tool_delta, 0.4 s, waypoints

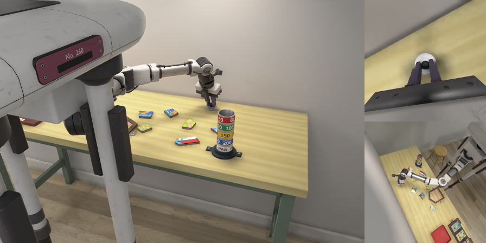R 132 636 1301, 20 93 29, 83 -1 -55, 20. Base. Camera 663, -1 49 87, 100 1 0

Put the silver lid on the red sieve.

R503500492500500500489
